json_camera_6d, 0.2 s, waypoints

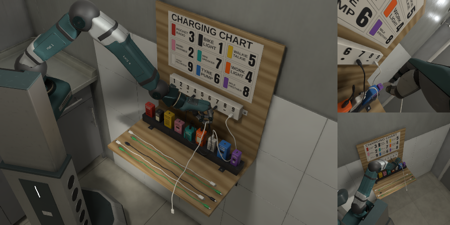R 151 33 1305, 41 70 59, 89 -15 -43, 2, tips 15 34 124, 16 57 125, 6 45 63. Base. Camera 1989, 0 -74 -67
{"arm": {"position": [0.151, 0.033, 1.305], "rotation": [0.213, -0.698, 0.684, 0.889, -0.152, -0.433], "gripper": 0.002, "thumb": [0.015, 0.034, 0.124], "index": [0.016, 0.057, 0.125], "middle": [0.006, 0.045, 0.063]}, "base": [0.000, 0.000, 0.000]}

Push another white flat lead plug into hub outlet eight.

{"arm": {"position": [0.164, 0.027, 1.322], "rotation": [0.344, -0.844, 0.411, 0.813, 0.050, -0.579], "gripper": 0.000, "thumb": [0.015, 0.045, 0.121], "index": [0.018, 0.045, 0.121], "middle": [0.006, 0.045, 0.063]}, "base": [0.000, 0.000, 0.000]}
